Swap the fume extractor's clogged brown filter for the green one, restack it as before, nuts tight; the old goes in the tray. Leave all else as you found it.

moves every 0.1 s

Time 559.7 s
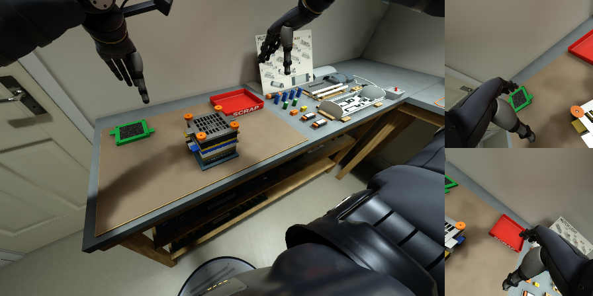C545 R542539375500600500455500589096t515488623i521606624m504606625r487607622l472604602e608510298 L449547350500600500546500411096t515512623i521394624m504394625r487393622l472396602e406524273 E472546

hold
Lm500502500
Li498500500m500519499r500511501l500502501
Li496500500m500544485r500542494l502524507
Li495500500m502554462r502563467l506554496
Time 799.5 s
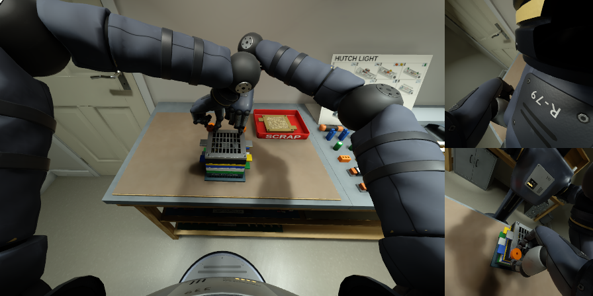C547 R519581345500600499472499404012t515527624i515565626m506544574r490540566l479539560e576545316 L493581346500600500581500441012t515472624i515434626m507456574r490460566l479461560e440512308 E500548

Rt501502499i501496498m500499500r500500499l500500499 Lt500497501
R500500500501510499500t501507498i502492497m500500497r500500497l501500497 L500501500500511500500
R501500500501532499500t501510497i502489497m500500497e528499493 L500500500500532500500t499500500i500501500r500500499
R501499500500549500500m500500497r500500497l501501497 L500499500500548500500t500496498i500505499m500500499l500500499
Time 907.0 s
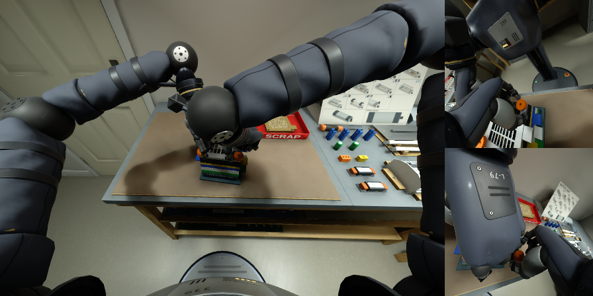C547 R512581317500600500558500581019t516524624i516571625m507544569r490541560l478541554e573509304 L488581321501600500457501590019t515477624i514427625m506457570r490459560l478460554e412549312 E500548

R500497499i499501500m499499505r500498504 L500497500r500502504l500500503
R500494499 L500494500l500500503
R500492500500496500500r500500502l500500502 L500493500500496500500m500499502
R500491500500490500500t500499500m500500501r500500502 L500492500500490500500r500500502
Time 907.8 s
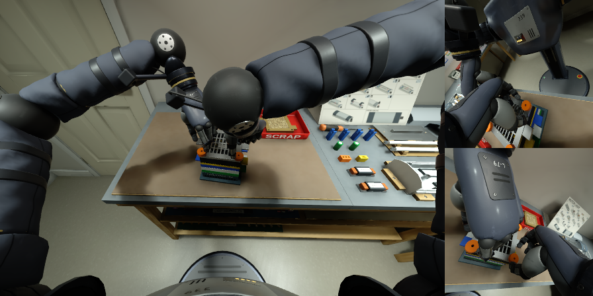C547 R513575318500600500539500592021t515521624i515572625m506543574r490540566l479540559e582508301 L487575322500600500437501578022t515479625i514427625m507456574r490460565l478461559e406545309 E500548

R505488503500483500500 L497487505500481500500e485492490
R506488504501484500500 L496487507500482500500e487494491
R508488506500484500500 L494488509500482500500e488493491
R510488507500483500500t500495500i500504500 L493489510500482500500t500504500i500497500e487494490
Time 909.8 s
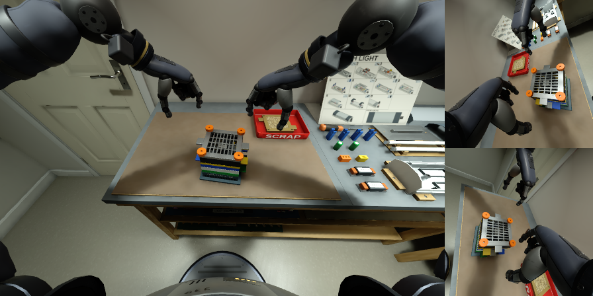C547 R530560329500600500424500565047t515504624i515589625m506543574r490540566l479540559e621532285 L476559340500600501413501451047t515496624i514410625m507456575r490460566l478461559e387531291 E500548

R500500500
L500500500
hold
hold
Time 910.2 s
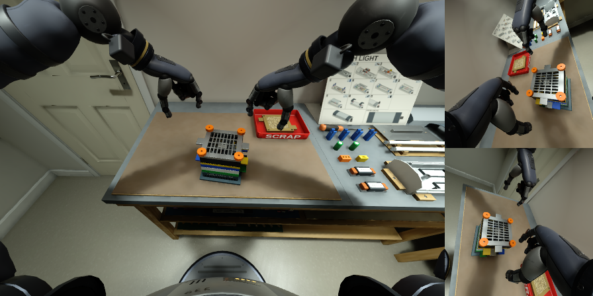C547 R530560329500600500424500565047t515504624i515589625m506543574r490540566l479540559e621532285 L476559340500600501413500450047t515496624i514410625m507456575r490460566l478461559e388531291 E500548

hold
hold
hold
hold
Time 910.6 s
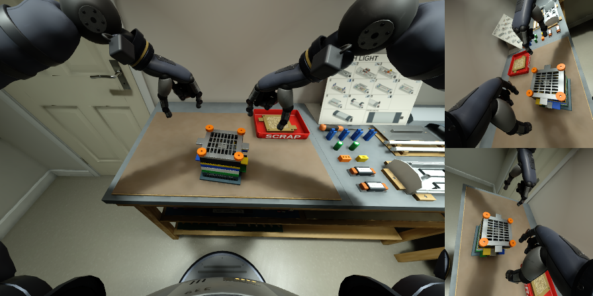C547 R530560328500600500424500565047t515504624i515589625m506543574r490540566l479540559e621532285 L476559340500600501413500451047t515496624i514410625m507456575r490460566l478461559e388531291 E500548

L500500500
done
